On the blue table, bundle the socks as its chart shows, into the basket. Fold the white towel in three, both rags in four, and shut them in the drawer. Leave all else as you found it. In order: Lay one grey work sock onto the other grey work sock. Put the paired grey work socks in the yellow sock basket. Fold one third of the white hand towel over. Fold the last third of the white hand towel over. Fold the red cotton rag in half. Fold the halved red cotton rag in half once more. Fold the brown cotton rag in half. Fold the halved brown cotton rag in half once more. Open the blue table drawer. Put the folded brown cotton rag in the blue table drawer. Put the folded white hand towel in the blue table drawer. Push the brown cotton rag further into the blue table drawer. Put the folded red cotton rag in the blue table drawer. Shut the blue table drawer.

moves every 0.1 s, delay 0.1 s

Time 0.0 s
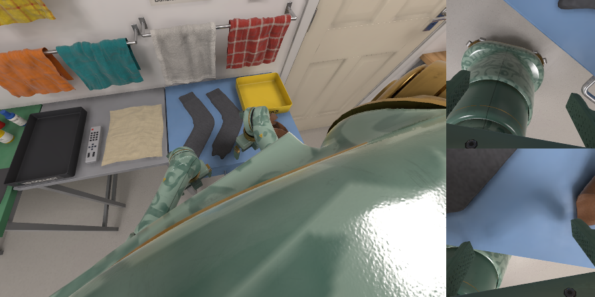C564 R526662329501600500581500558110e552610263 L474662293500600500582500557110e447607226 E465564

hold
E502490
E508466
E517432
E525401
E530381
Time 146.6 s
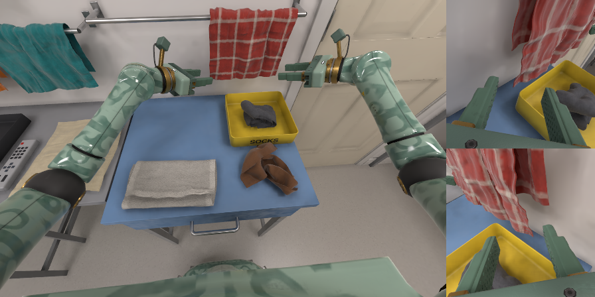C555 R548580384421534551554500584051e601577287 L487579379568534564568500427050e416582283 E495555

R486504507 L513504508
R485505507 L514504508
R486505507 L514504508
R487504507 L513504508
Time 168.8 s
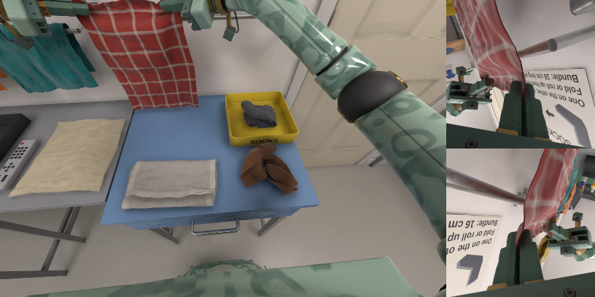C555 R465533377410523537478552417002e565548313 L423533373582523553464449578002e381544275 E495555

L499499499
hold
R502502498 L500501498
R502506497499501500500 L500505497
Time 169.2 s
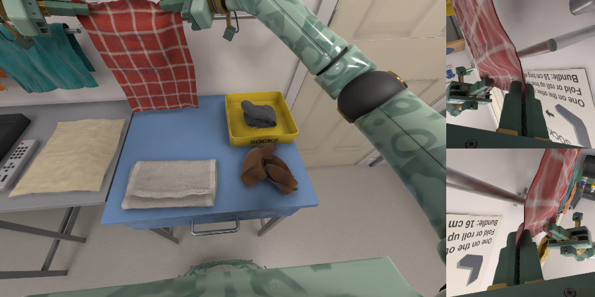C555 R465533377410523538478552417002e565548313 L422533373582523553464449578002e381544275 E495555

R502511496498501500500 L499511495499499500500
R502515495497501500500 L500515494498499499500
R503518493 L500517492497500500500
R503519491498500499500 L500518490
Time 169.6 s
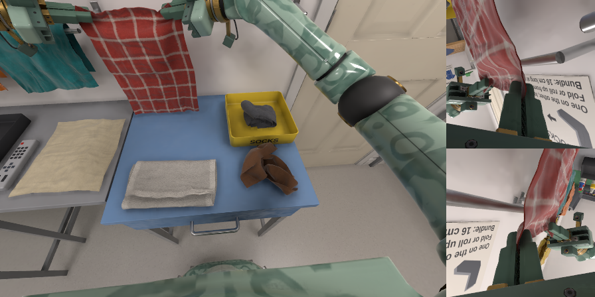C555 R465537375410523538478550416002e566551312 L423537372581523553463450578002e379546273 E495555

R503519489 L501519488
R503519488499500499500 L500519488499500501500
R503519488499500499500 L500519487
R503519488499499499500 L501519487499500501500
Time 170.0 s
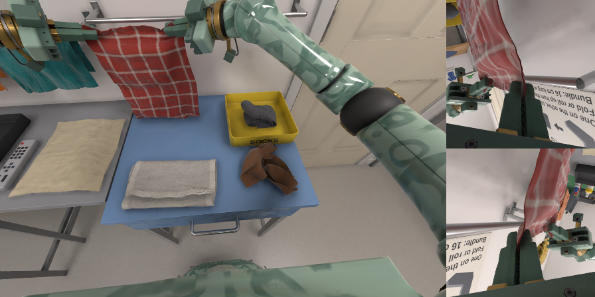C555 R465546371411525537478548415002e570557310 L423546367581525552464451580002e376551267 E495555

R503519488499499498500 L501518487499500501500
R503519487 L500518487499501502500
R504518487 L500518486
R504518486500500499500 L501518485
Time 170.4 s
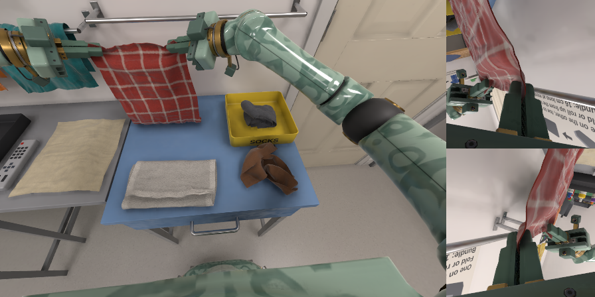C555 R466553366411527536480548415002e572560309 L423553363581527552465452580002e374553264 E495555

R504518486499500498500 L501517484499500501500
R503518485499499498500 L500517484499501502500
R503517485 L500517484
R504517485 L500517484499500501500
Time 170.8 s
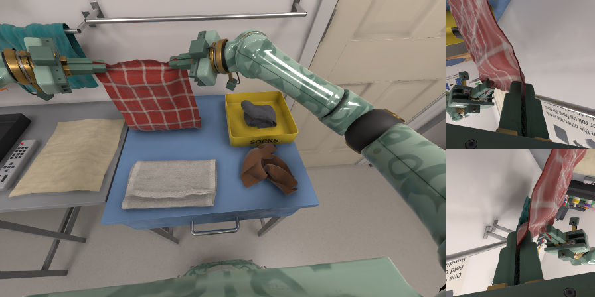C555 R466560360411528535482548414002e575565306 L424560357581528551467452581002e372555258 E495555

R504517484499500498500 L501516483499500501500
R504517483 L501516482499501502500
R504517482499499498500 L500516481
R504516482 L500516481499500502500
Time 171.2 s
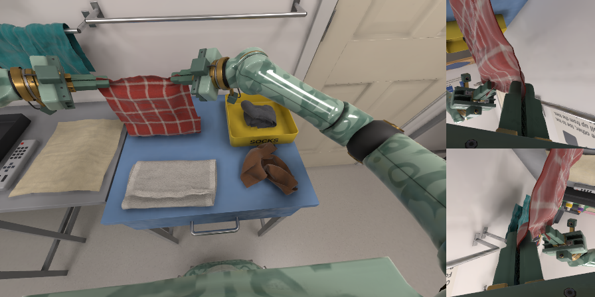C555 R467567354411530534483548414002e578570304 L425567350582530550468452582002e369556252 E495555

R504515482500500498500 L501515481
R505515481500500498500 L500514480499501502500
R505515480e505517488 L500514479
R504514480499500499500e501522485 L500514479
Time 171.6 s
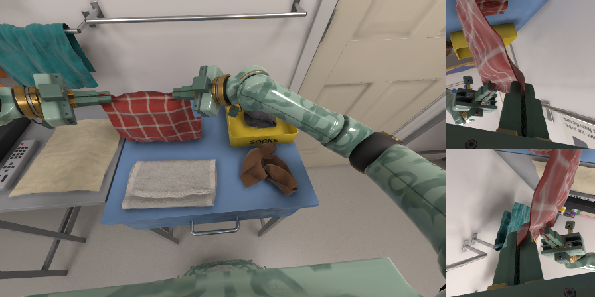C555 R468574345411532533485548413002e581577299 L425574341581532548470453583002e366555243 E495555

R504514481499500498500e499524483 L500513480499500501500
R505512481e498522482 L500512480499500502500
R505510484e498519483 L500510483
R504508487499500499500e499515487 L500507486
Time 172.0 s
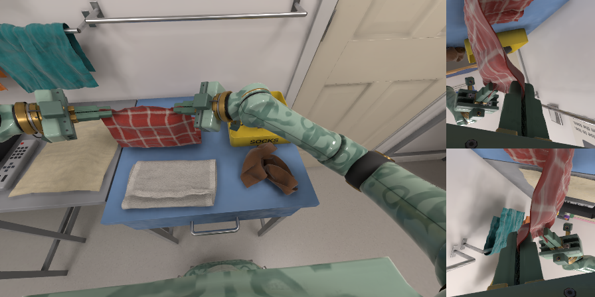C555 R468579338411533532486547413002e580584293 L426579334581533548470453583002e365554238 E495555

R504505492e499509492 L499504491
R503502497500500499500e501504496 L499502495499500501500
L499500498
L498500499500500501500
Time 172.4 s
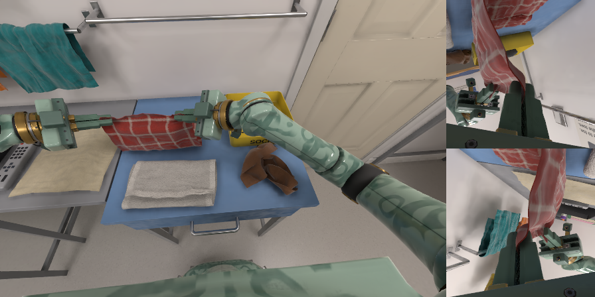C555 R469581334411533532486547413002e579588290 L426581331581534547471453583002e364552235 E495555

hold
hold
R503501500
R504504500499500499500 L499503500
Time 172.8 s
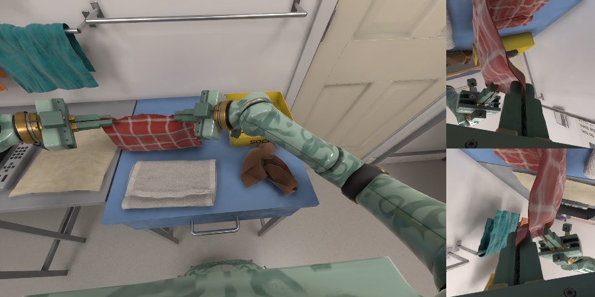C555 R468581334411534532486547413002e579588290 L426581331581534547471453584002e364552235 E495555

R504508501 L499507502499500501500
R504512503498500498500 L499511503498500501500
R504514504498500498500 L498514505497499501500
R504516505497500498500 L498516506496499502500
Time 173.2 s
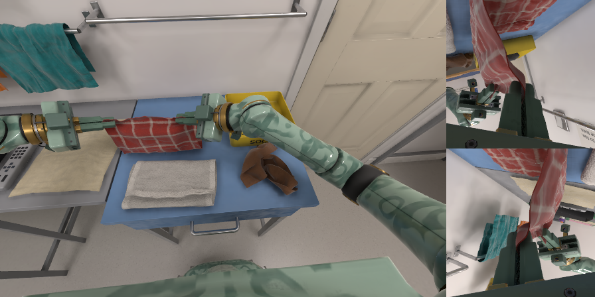C555 R469585335412535531487545412002e579589289 L426585332582535546472454584002e365554236 E495555

R504517506497500497500 L499517507496500502500
R504517509496500497500 L499516509496500502500
R504516510496500497500 L498516511496499502500
R504515512496500497500 L497515512496499503500
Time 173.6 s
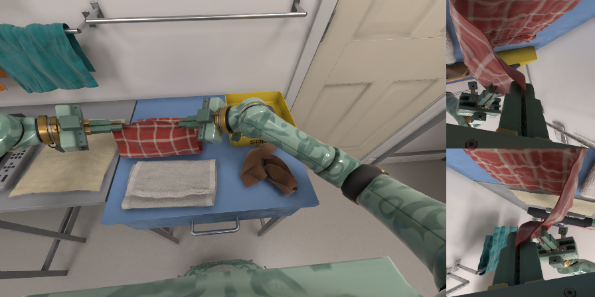C555 R469592338412539528489541409002e579588290 L427592336581539543473459587002e367559242 E495555

R504515513496500497500 L497514512496500503500
R503515514496500497500 L497514513495500503500
R503514515497500497500 L497514514495499502500
R504514515497500497500 L497514514496499502500
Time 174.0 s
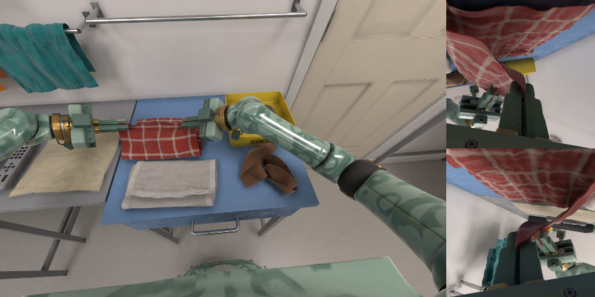C555 R469598343413543526491536407002e577587291 L427598341581543540475464590002e370562247 E495555

R504514515496501496500 L497514514496499503500
R504514514496501496500 L497513514495499503500
R504514514496501496500 L497514514495499503500
R504515514495501496500 L497514513495499503500
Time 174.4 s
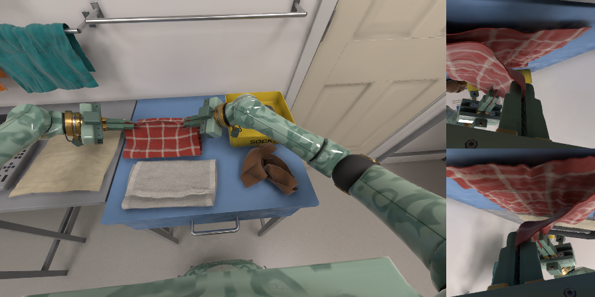C555 R469604349415547523492532406002e574585294 L426603347580547538475469592002e374565254 E495555

R504514515495501496500 L497513513495499504500
R504513515496501496500 L496513513495499504500
R504514514496500496500 L496513514495499504500
R504513513496500496500 L496513513496499503500
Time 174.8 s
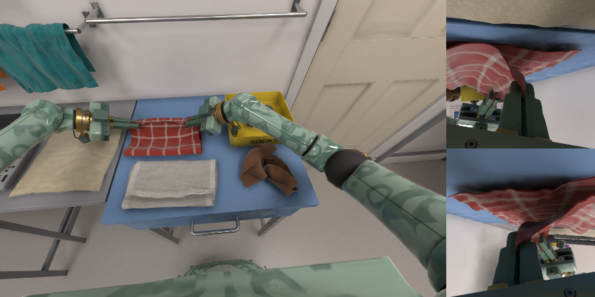C555 R469609354417552521492526404002e570584296 L426609353578552535476474594002e378567262 E495555

R505511513496501496500 L497512512496499503500
R505509510497501496500 L496509509497499503500
R505507508498501497500 L496506507497499503500
R504504505
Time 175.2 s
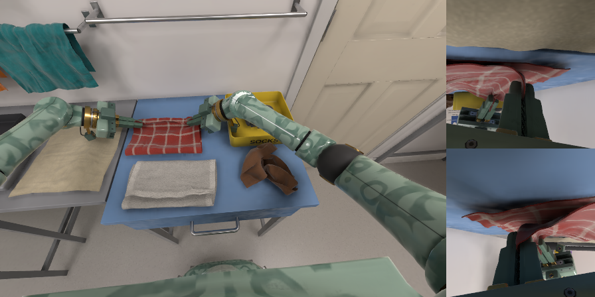C555 R469614359419556518493521403002e564581298 L426614358576556532476479595002e384568269 E495555

hold
hold
hold
R504502502 L500502501
R503503504500500499523 L503503504500499501523
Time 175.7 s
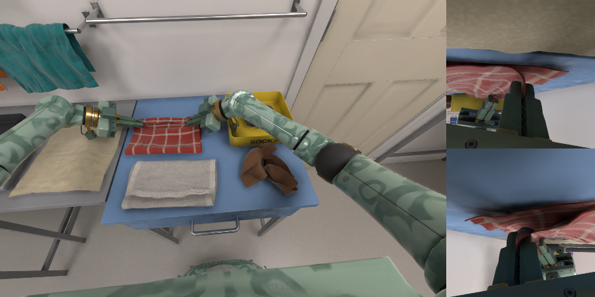C555 R469614360419556518493521403002e564581299 L426614358576557532476479595002e385568270 E495555

R502502507 L503502507
R500500509500500499520 L502500509500500501511
R499499514 L500498513
R499498517500500500505 L499497517500500500504
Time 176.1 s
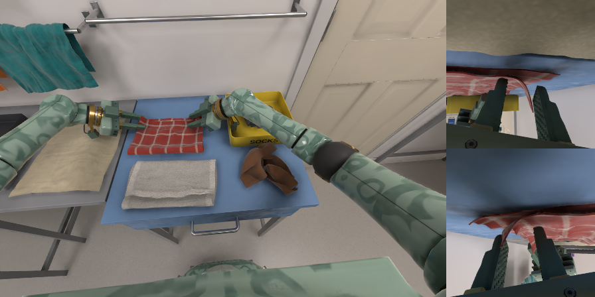C555 R469615362420557518493521402030e562580299 L427615361575557532476479595031e387568272 E495555

R501496517 L497497517
R503495515 L495496514
R506491513 L492492511
R509488511500500500505 L490489508500500501506
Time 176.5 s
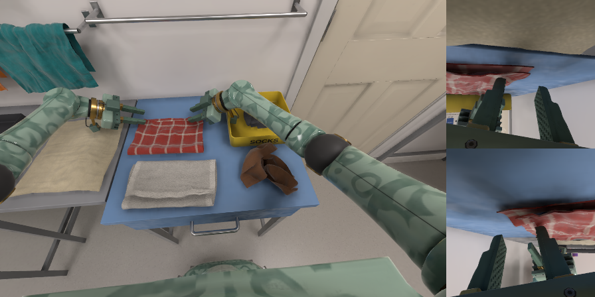C555 R469614369420557518493521402035e556577302 L425614367576557532476479595035e394566280 E495555

R511485508 L488487506
R511485504501500499500 L489487503501500501500
R511485502504497497500 L490488500503503502500
R510486499507494496500 L490487498506506505500
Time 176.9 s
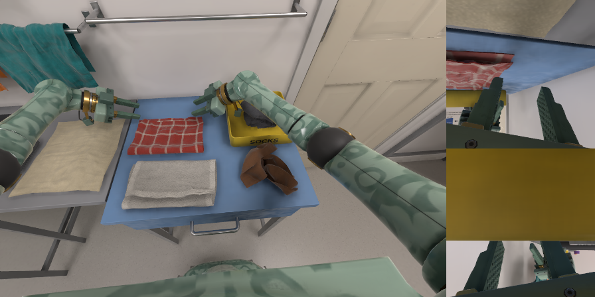C555 R473609373420557518493521402040e558574304 L421609370575558532476478595041e396563284 E495555

R509486498508493496500 L492487498507507506500
R509486496508493496500 L492488496507507506500
R509486495508493496500 L493488495507507506500
R509487493508493495500 L492488493507507506500
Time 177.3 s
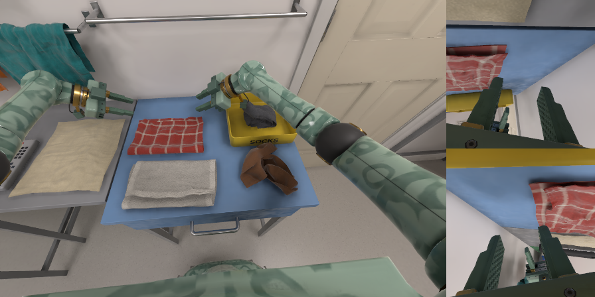C555 R477603373422560517504532405040e563571305 L417604370574560531487468594041e394560283 E495555

R509486492508493495500 L494487492507507506500
R509486490508493496500 L494487491507507506500
R509486488508493496500 L494487489507507505500
R508487486508493496500 L495486488507507505500
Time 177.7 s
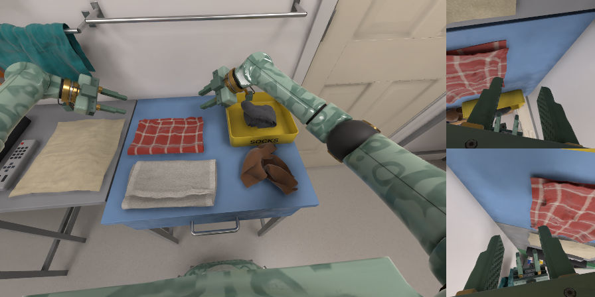C555 R481597370424563517515542411040e568570305 L414599367571564530500458591041e389558279 E495555

R508487485507493496500 L496487487507507505500
R507488485507494496500 L497488487506506505500
R505490487505495497500 L498490488505505504500
R504492489504496498500 L499492490504504503500
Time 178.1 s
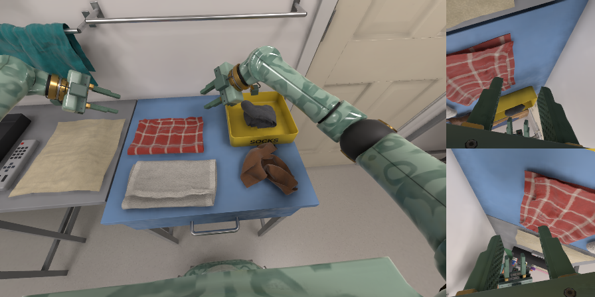C555 R485592363427566517527551418040e576569304 L412594361569567529513449585041e381557272 E495555

hold
R501498497
hold
hold
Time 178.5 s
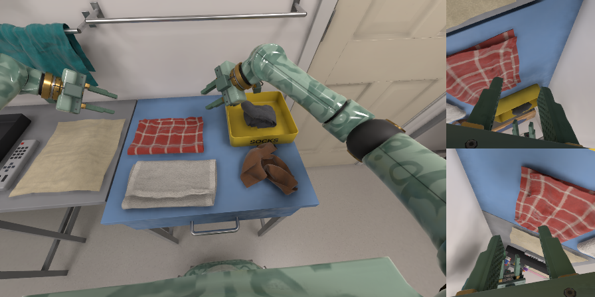C555 R486590361427567517530553420040e577568304 L412592359568567529516447584041e380557271 E495555

R500499498502499498500 L500499498502502502500
R500500496504498497500 L501499497504505504500
R501500493506497496500 L502499496506508506500
R501500491508496495500 L502499495508510507500
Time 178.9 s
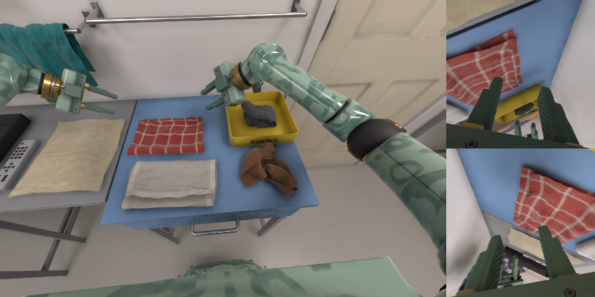C555 R486590360429568517532554422040e578568304 L412592359567568529520446582041e380557271 E495555

R501500489509496494500 L502498494510511508500
R500500489510496493500 L503498494511512509500
R500501489510495493500 L504499495511513510500
R500501489509495494500 L504500495510513510500
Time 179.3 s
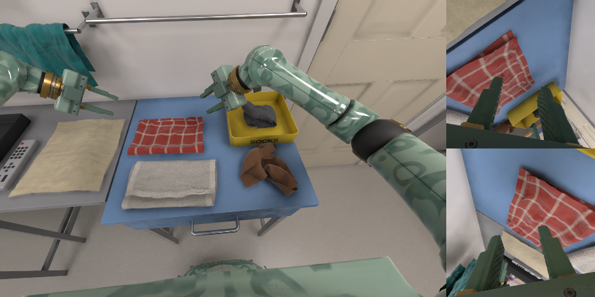C555 R486591356434572523543561433040e580568304 L413592357563572528541438567041e379557269 E495555

R500501489509495494500 L503500495510513510500
R500500490510495493500 L503499495510513510500
R500500490510495493500 L504499496511513509500
R499501490510496493500 L504499496511512509500
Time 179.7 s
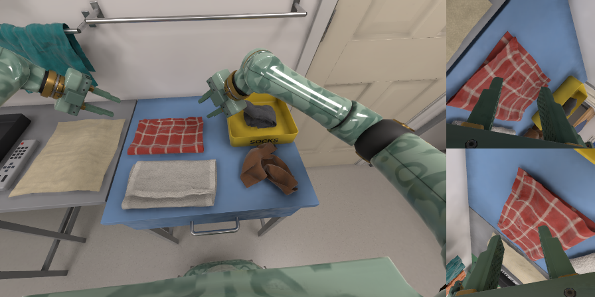C555 R486591352438574528552565444040e581568304 L415592355558576527559437550041e378557268 E495555

R499501491510496494500 L504499496510512510500
R499500491510495494500 L504499496510513510500
R499501491510495493500 L504500497510513509500
R498501492510495493500 L504500498511513509500
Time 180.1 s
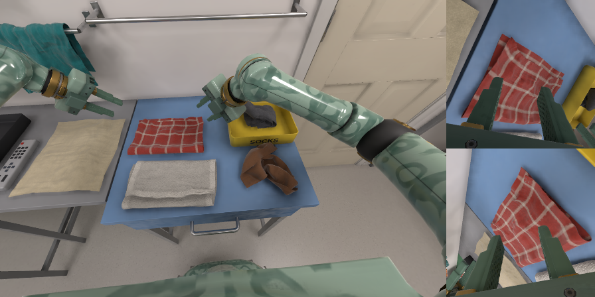C555 R485591348444575535563566459040e581568303 L416592353552580529577441525041e377557266 E495555

R498500492510495493500 L504500498511512509500
R498500492509496493500 L505499498510513510500
R498501492508496493500 L505500497509514510500
R498502492506496492500 L505500498507515509500
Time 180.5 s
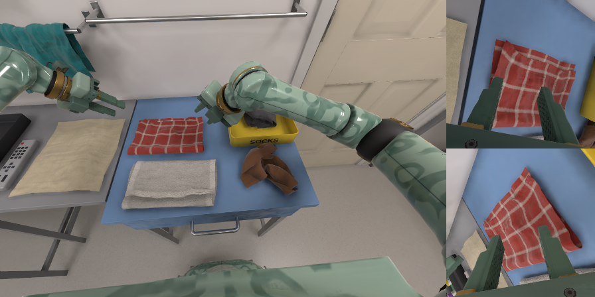C555 R485592345448575542571565471040e581567304 L418592353548582532586449504041e377558265 E495555

R498502492504496492500 L505501497506515509500
R498502492504496491500 L506501498506515509500
R497503491504496491500 L506501498505516509500
R497503491504496491500 L506501498505516509500
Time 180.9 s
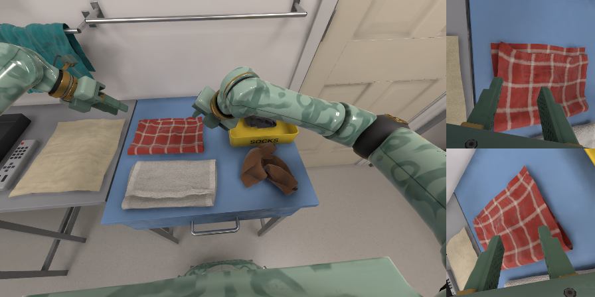C555 R484593342454577544579558481040e578566305 L420593352543585530590461480041e378558266 E495555

R497503492504496492500 L506501498506515510500
R496503492504496491500 L507501498506515510500
R496503493504497491500 L507501498506516509500
R496503493505497491500 L507501499505516509500
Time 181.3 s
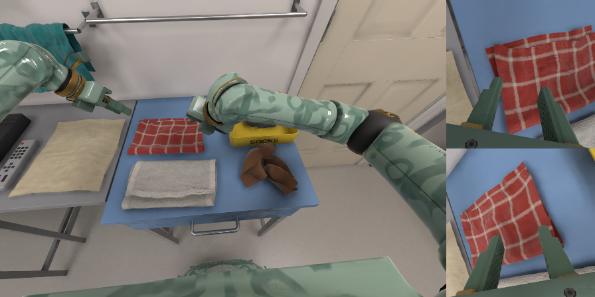C555 R482594339463580547588547490040e572564308 L423594351537588528586478454041e380559269 E495555

R496503493505496492500 L506502499505515510500
R496503493504496492500e489492504 L507502499506515510500
R496503494504496491500e487492505 L507502499506516509500
R496503494504496491500 L507502499505516509500
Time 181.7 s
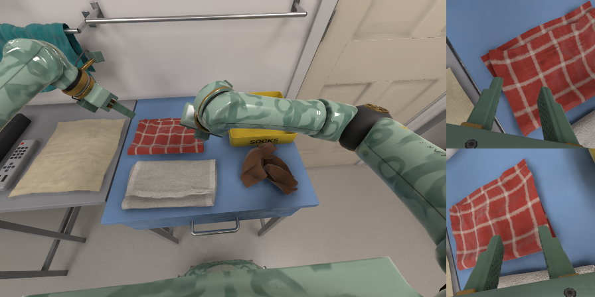C555 R480596336469581550593538496040e569562309 L425594351532591527577492437041e381559271 E495555

R496503495504496491500 L507502499505516509500
R496502495504497492500 L507501499506515509500
R496501495504497492500 L507501499506516509500
R495501496503497493500 L507501499505516509500
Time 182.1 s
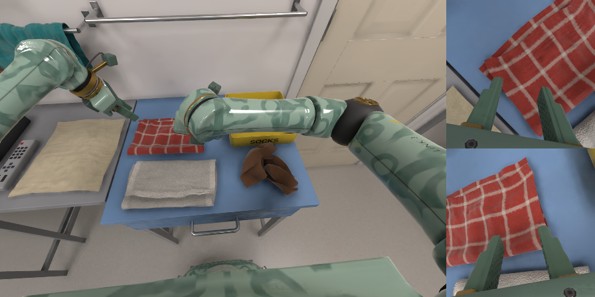C555 R479597334477581553597526503040e563560310 L428595351527592528560507420041e382560272 E495555

R496501497502498495500 L507501499503516508500
R496502496500499497500 L507502499503517508500
R496502496500500498500 L507502499503517508500
R495501496500499498500 L507501499503517508500
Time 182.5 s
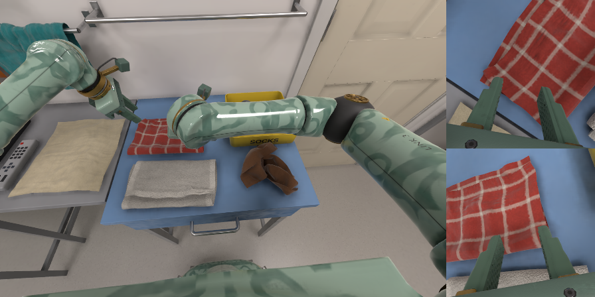C555 R477598333481581555598518507040e559559310 L431596351522594527538518409041e384560274 E495555

R495501496500499498500 L507501499502517508500
R496501496500499497500 L507501499502517508500
R496501497 L507502500502517507500
R495500497500500498500 L507502500503517507500
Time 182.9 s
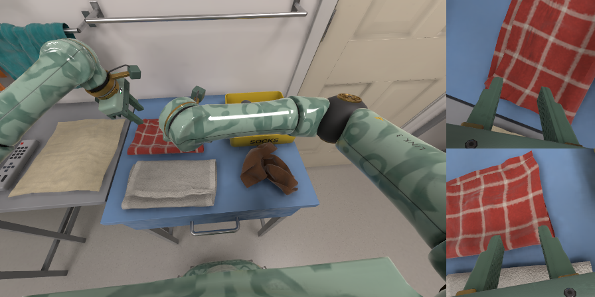C555 R475598331483582555599514508040e555558310 L434597350518595525512524404041e387561277 E495555

R495501497500500497500 L508502499503517508500
R495501497500499497500 L508502499503518508500
R496501497500499497500 L507502499502518508500
R496500497 L507502500502517508500
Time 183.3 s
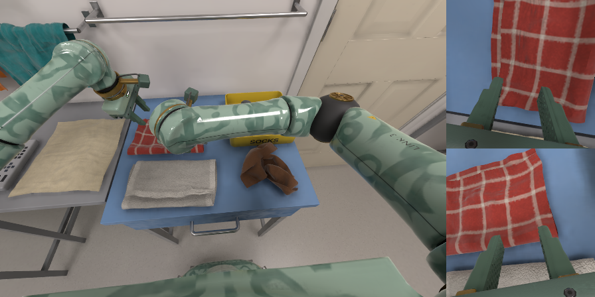C555 R473599330486583555599511509040e552558310 L437598350514596525484527405041e389561279 E495555

R494500497501499498500 L508501500503517507500
R494501497501499498497 L508501500503517507497
R494501497500499497500 L508502499503517508500
R494501497 L508502500502517508500
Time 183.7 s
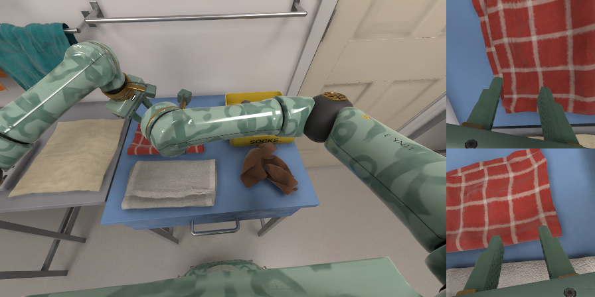C555 R470599329488583555599507510039e548557310 L440599351510596526458527414038e392562281 E495555

R494501498500500498500 L508502500501517507500
R493502497 L508502500501517507500
R492501497500500499500 L508502499500518507500
R492501497500500499500 L508502499500518506500
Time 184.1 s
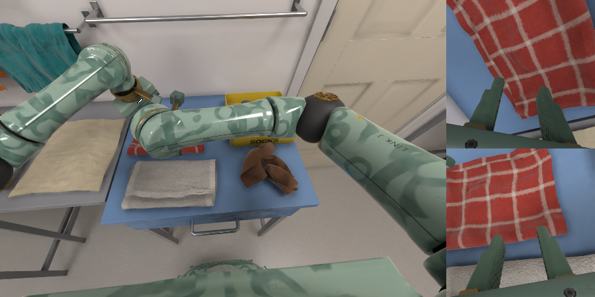C555 R467600328491583555599504510037e543557309 L444600351505597526432522430038e395562283 E495555

R491501497500500499500 L509502499500518506500
R491501497500501499500 L509502499500518507500
R491501497 L509502500500518507500
R491501498500500499500 L508502500500516506500
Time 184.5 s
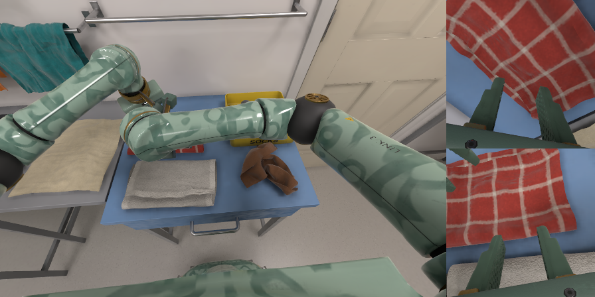C555 R464601327492583555599503510037e540557308 L447601351503597524416516448038e398563285 E495555

R494501498 L505501499500510504500
hold
hold
R500499499
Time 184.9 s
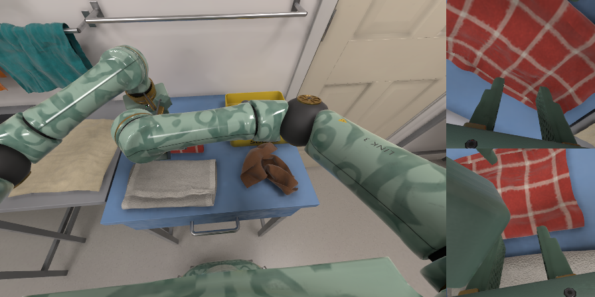C555 R462601327493583555600502510037e537557307 L449602351501597524408510462038e400563286 E495555

R499499499 L501500500500501500500
R495500499 L504501500500507502500
R492501498499501499500 L507501500500514505500
R491502497 L508501499500516506500
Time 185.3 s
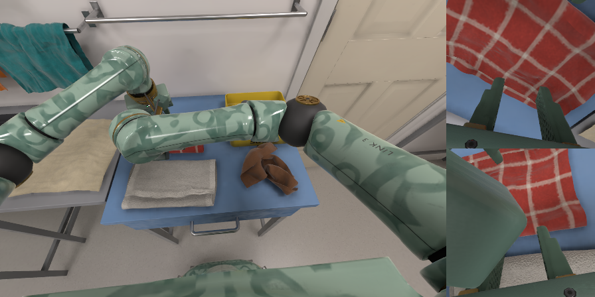C555 R460602327493584555600502510037e536557307 L450602351501597524406508468038e400563286 E495555

R491501498500500499500 L508501499500515506500
R492501498 L507501500500513505500
R494500498 L505501500500510503500e506504501
hold
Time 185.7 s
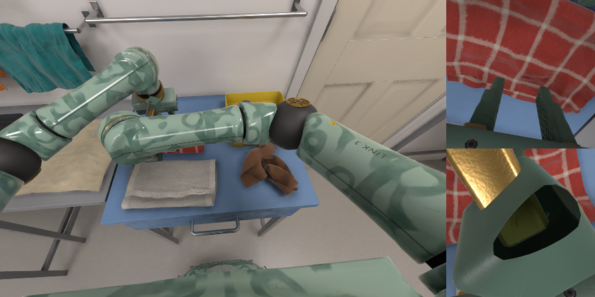C555 R456602326495584554600500509037e531557305 L453603351498597524401500490038e404564288 E495555

L501500499
R500500500
hold
B500501500
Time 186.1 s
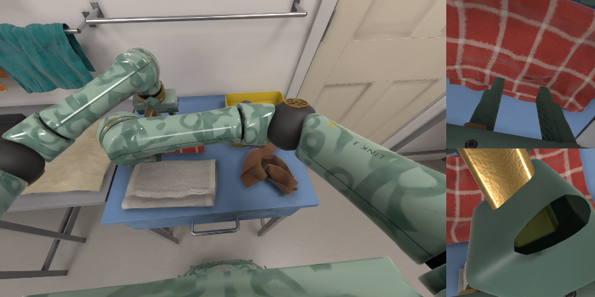C555 R456603326495584554600500509037e531557305 L453603351498597524400500491038e404564288 E495555

B503506500
B508515500
B513526500
L498501501500500500500 B517534501
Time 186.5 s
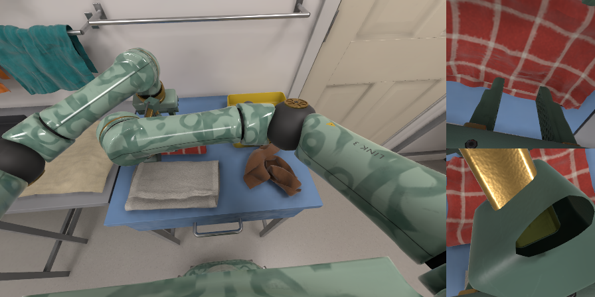C555 R456602326494584554600501509037e531557305 L453603351498597524400500491038e405564288 E495555

L498500500 B519538501
B518537500
B516532500
B512523500
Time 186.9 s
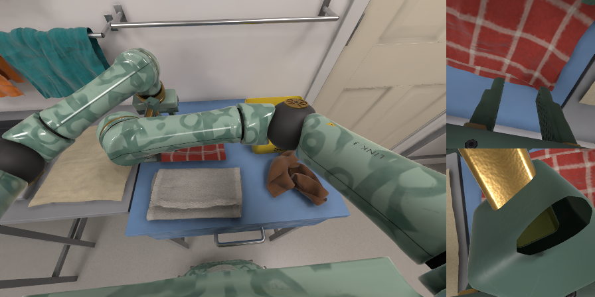C555 R456603326495584554600500509037e533557304 L453603351498597524400500491038e406564287 E495555

B506513500
hold
hold
hold
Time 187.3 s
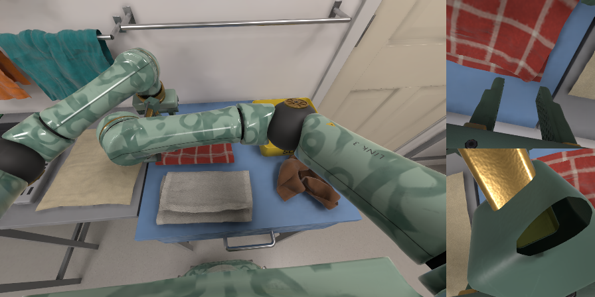C555 R456603326495584554600500509037e531557305 L453603351498597524400500491038e404564288 E495555

hold
hold
hold
hold
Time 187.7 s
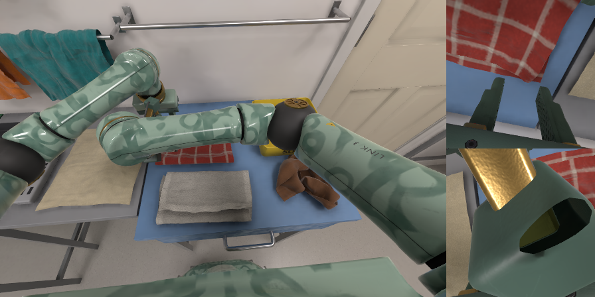C555 R456603326495584554600500509037e531557305 L453603351498597524400500491038e404564288 E495555

R499502500 L500502500
R496505499 L500505500
R494509499 L500509499
R492512499 L500512499
